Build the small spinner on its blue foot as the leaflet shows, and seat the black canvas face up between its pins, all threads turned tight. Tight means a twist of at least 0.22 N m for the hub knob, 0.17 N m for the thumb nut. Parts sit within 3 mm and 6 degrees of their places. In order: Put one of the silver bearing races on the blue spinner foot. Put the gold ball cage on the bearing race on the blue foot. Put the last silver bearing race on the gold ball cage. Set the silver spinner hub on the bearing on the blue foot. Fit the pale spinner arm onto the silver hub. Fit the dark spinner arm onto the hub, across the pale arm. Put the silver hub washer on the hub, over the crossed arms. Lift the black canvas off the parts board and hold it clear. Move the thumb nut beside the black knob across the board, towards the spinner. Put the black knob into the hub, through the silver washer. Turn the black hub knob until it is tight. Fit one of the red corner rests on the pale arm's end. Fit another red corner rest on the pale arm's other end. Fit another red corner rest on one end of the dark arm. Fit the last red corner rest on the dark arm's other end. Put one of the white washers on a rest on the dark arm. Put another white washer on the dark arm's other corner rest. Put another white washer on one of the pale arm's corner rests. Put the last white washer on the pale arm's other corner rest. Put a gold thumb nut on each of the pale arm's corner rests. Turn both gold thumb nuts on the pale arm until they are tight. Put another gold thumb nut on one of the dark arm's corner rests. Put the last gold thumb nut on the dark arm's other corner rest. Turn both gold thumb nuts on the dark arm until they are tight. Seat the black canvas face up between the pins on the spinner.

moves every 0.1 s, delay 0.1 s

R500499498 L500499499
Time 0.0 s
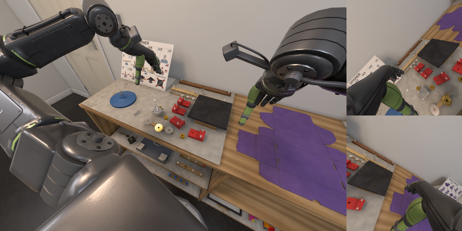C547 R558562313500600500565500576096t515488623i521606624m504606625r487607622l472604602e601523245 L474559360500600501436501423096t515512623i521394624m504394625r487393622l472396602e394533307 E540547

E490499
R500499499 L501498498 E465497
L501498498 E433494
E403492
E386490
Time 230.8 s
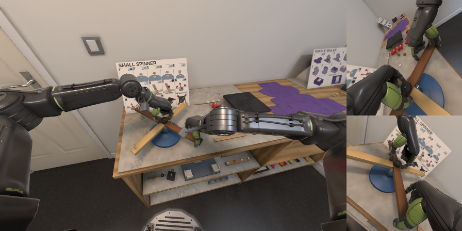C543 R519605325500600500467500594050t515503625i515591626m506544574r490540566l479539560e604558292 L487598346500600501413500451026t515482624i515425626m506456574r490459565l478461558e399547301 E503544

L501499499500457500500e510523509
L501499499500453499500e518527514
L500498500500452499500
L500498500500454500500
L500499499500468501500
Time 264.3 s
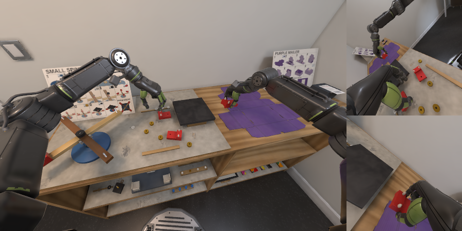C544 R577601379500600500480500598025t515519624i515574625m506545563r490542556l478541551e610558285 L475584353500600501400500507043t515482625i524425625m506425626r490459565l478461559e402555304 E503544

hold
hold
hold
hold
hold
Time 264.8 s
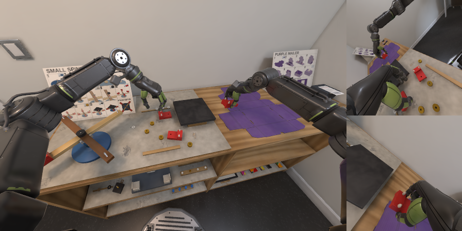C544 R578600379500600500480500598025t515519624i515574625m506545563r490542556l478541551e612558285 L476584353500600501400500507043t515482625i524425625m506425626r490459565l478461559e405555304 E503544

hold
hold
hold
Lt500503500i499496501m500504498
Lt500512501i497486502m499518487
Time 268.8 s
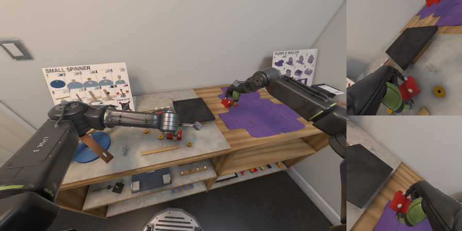C544 R578600379500600500480500598026t515518624i515574625m506545563r490542556l478541551e611558285 L501620342500600501490501401038t515489625i515417626m506457574r490460566l479461559e422563312 E503544

L499504499
L499501499
hold
hold
L499500499499500500500t500494500i500505500
hold
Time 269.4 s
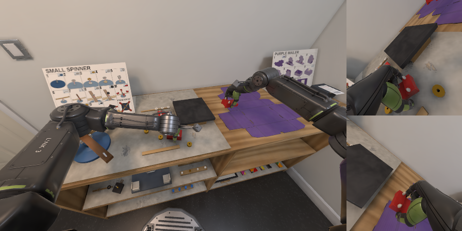C544 R578600379500600500480500598026t515518624i515574625m506545563r490542556l478541551e611558285 L501622342500600501490501401038t515489625i515416626m506457574r490460566l479461559e422565311 E503544

hold
Lt500496500i501505500
Li501505500
Lt500497500
Lt500496500i500505500
L499500499t500496500i500505500
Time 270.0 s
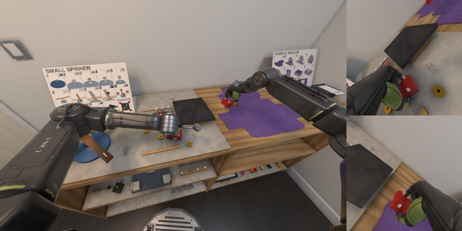C544 R578600379500600500480500598026t515518624i515574625m506545563r490542556l478541551e611558285 L501622342500600501490501401029t515482625i515420626m506457574r490460566l479461559e422565311 E503544

Lt500495500i500505500
Lt500500499i500501500
Lt500493499i501509499m500500499r500500499l500500499
Lt501485497i502516497m500500497r500500497l501500498
Lt502480495i503522495l501500497
Lm500500497r500500497
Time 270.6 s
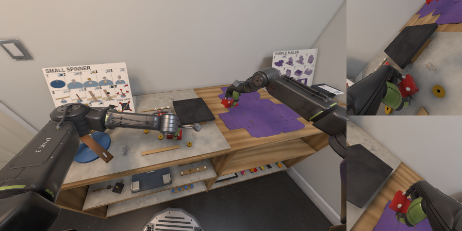C544 R578600379500600500480500598026t515518624i515574625m506545563r490542556l478541551e611558285 L501622342500600500490500401025t515479624i515423625m506457573r490460565l479461559e422565311 E503544

L499498498t501480495m500500497r500500497l501500497
L499494498i502521496m500500497r500500497
L499487499m500500497r500500497l500500498e500490501
L499479500m500500497r500499497l500500498
L499477500
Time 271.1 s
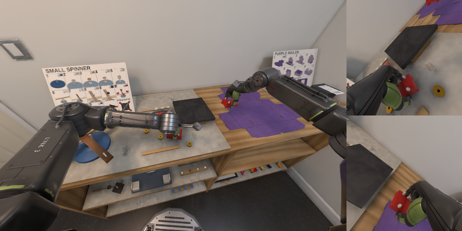C544 R578600379500600500480500598026t515518624i515574625m506545563r490542556l478541551e611558285 L501620342500600500490500401024t515479624i515423625m506457568r490460560l479461554e422563311 E503544

L499481499t502480496m500500497r500499498l500499498
L499486499
hold
Lt502480495m500499498r499499499l500499499
hold
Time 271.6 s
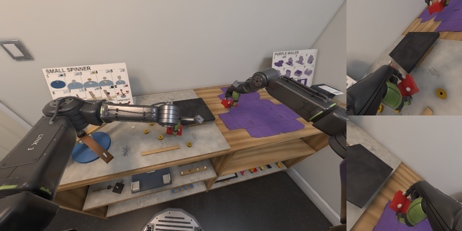C544 R578601379500600500480500598026t515518624i515574625m506545563r490542556l478541551e611558285 L501612342500600500490500401024t515479624i515424625m506456564r490459557l479460552e421559312 E503544

hold
L485492496500501500500m500499500r500499499l500499499
L468485494500502500500
L454479493501504499500e453486481
L446478493500506499500
L443479494500506500500
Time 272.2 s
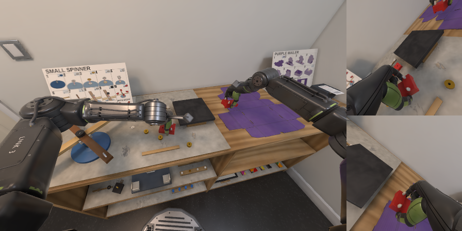C544 R578600379500600500480500598026t515518624i515574625m506545563r490542556l478541551e611558285 L489606340501600501486501401025t515479624i515424625m506455563r490457556l478458551e409555307 E503544

L442479497500507500500
L443481499500507500500e451492454
L442483500500507500500
L441484501500508500500
L441486502500508500500
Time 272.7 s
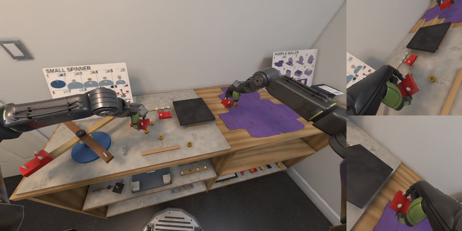C544 R578600379500600500480500598026t515518624i515574625m506545563r490542556l478541551e611558285 L459596339501600501474501404025t515479624i515424625m506455563r490457556l478458551e381551283 E503544

L441487504500508500500
L441488506500508500500
L441490507499508500500
L441491508500508501500
L442492510500507501500
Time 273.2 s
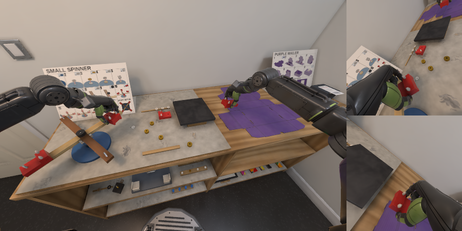C543 R578600379500600500480500598026t515518624i515574625m506545563r490542556l478541551e611558285 L426590342502600500460501409025t515479624i515424625m506455563r490457556l478458551e369553260 E503544

L443493511500507501500
L443496513500507500500
L443498515501506500500
Rt501521495e500500501 L447501516501505501500e503497512
L452502517500503501500
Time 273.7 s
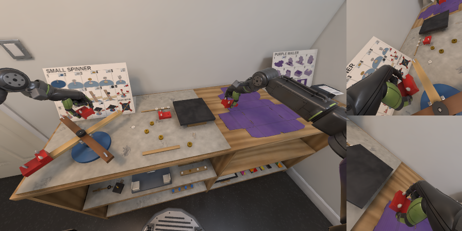C543 R578600379500600500480500598026t515518624i515574625m506545563r490542556l478541551e612558285 L394588348502600500448501414025t515479624i515424625m506455563r490457556l478458551e368553256 E503544

L463503515
L475504511
L487501506
hold
L500498499501500501500
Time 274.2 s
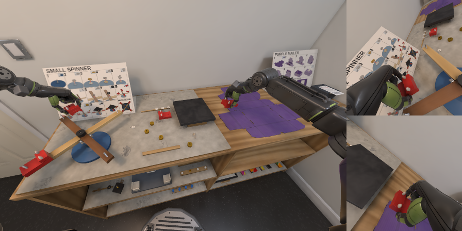C544 R578601379500600500480500598025t515519624i515574625m506545563r490542556l478541551e612558285 L376590355502600500446501416025t515479624i515424625m506455563r490457556l478458551e371553264 E503544

hold
L501499499
L500499498
L495499492501500500500
L489499486502500500500
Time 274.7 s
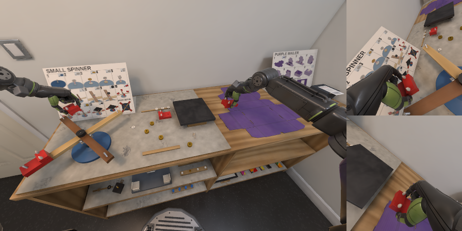C544 R578601379500600500480500598025t515519624i515574625m506545563r490542556l478541551e612558285 L376590355501600501446501416025t515479624i515424625m506455563r490457556l478458551e370553263 E503544

L485500482503501500500
L485501481503501499500
L488502484503500499500
L492501489
L496501494
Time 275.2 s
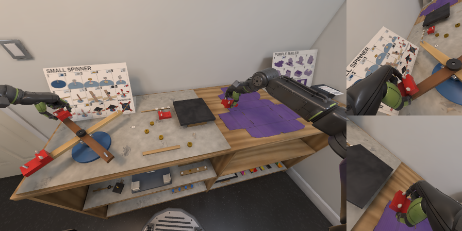C543 R579600379500600500480500598025t515519624i515574625m506545563r490542556l478541551e612558285 L368591347502600506445506416025t515479624i515424625m506455563r490457556l478458551e368554254 E503544

L498501496
hold
hold
hold
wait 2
L502498499
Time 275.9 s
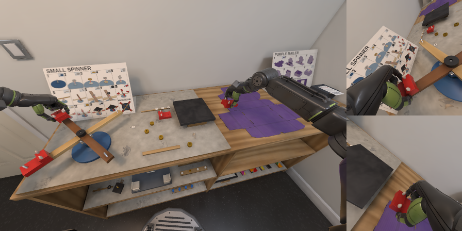C543 R578600379500600500480500598025t515519624i515574625m506545563r490542556l478541551e612558285 L367592346502600506445506416025t515479624i515424625m506455563r490457556l478458551e367554253 E503544

hold
L502498499
L501498499501500500500
L501498499
L501498499500500500500
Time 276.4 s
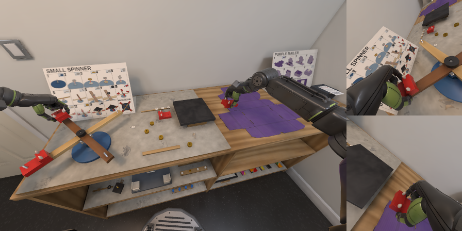C544 R578600379500600500480500598025t515519624i515574625m506545563r490542556l478541551e612558285 L367592346502600506445507416025t515479624i515424625m506455563r490457556l478458551e367554253 E503544

L501501501497500500500
L502503503494500500500
L502503502t503480495
L502501500
L501501498
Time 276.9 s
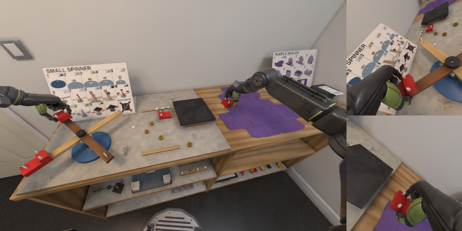C544 R579601379500600500480500598025t515519624i515574625m506545563r490542556l478541551e612558285 L368594347503600501445502416025t516479624i515424625m506455563r490457556l478458551e368554256 E503544

L501501497
hold
L502499499
hold
hold
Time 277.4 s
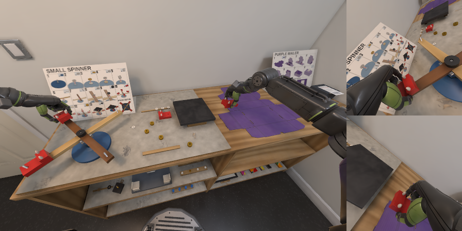C543 R579600379500600500480500598025t515519624i515574625m506545563r490542556l478541551e612558285 L368595347503600501445502416025t517479624i515424625m506455563r490457556l478458551e368554256 E503544

hold
L501503499500502500500
L500507499500503500500
L500507499500503501500
L501506499t500480495
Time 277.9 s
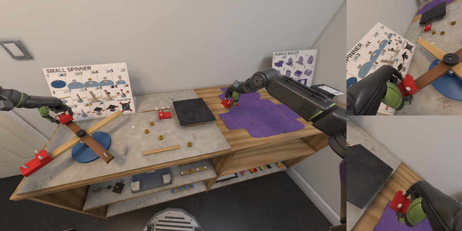C544 R578600379500600500480500598025t515519624i515574625m506545563r490542556l478541551e612558285 L368597347503600501443502418025t517479624i515424625m506455563r490457556l478458551e368554256 E503544

L501506499500500500500
L501505499
L501503499
hold
L501499499
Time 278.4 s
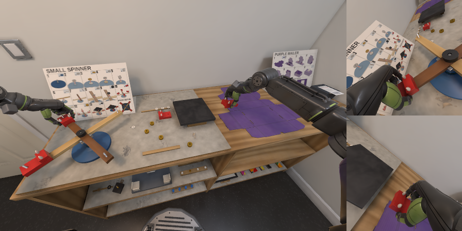C544 R578600379500600500480500598025t515519624i515574625m506545563r490542556l478541551e612558285 L368600347502600500443502418025t516479624i515424625m506455563r490457556l478458551e368555256 E503544

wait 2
Lt501490498i501511498
Lt501500500i500501500
Lt500502500i500498500
Lt500504500i500496500
Lt499510500i500492500m500501503r500501502l500501501
Lt499510500i500493500m500501506r500503503l501502505
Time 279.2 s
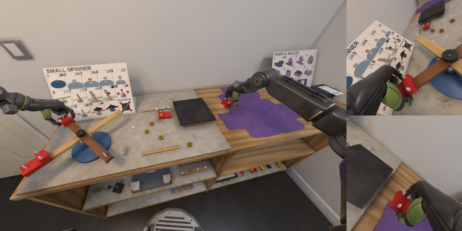C544 R578600379500600500480500598025t515519624i515574625m506545563r490542556l478541551e612558285 L368600347502600500443502418030t516482625i515420625m506455563r490457556l478458551e368555257 E503544

Lt499506500i500498500r500502506l500501504
Lm500500506r500501504l501502504
L501498499m500500505r500500503l501501504
L501496499m500501505r500500502l501501504
L501488499r500500502l500499503
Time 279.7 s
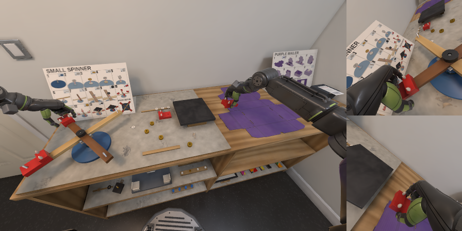C544 R578600379500600500480500598025t515519624i515574625m506545563r490542556l478541551e612558285 L368600347502600500443502418039t515490625i515416625m506456572r490460562l479461557e368555257 E503544

L501478499r500500502l500500502
L509469501500498500500r500500502
L524464505500496500500r500500502
L539464509500493500500
L550470512500491501500e503492508
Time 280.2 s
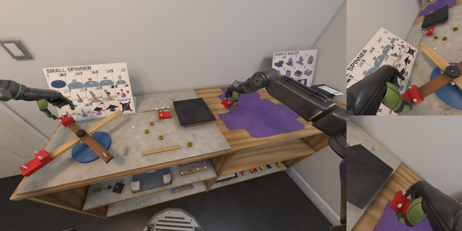C543 R579600379500600500480500598025t515519624i515574625m506545563r490542556l478541551e612558285 L375586349503600501446502416039t515490625i515416625m506457574r490460565l478461560e369553257 E503544

L556477514500490501500e505490512
L559482515500489500500e506493517
L559487515500487500500e508496521
L560491515500487500500e511493526
L560495515500487500500
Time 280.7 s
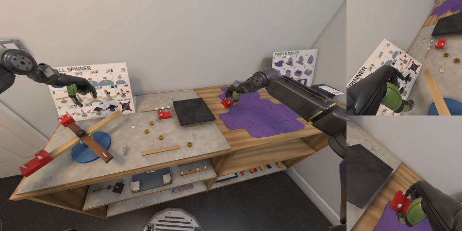C544 R578600379500600500480500598025t515519624i515574625m506545563r490542556l478541551e611558285 L405577357501600501465501406039t515490625i515416625m506457574r490460566l478461560e371549265 E503544

L560498516500486500500
L561502516500486499500
L561504515500486499500
L560507515500486500500e533491540
L559511515500486500500e539490540
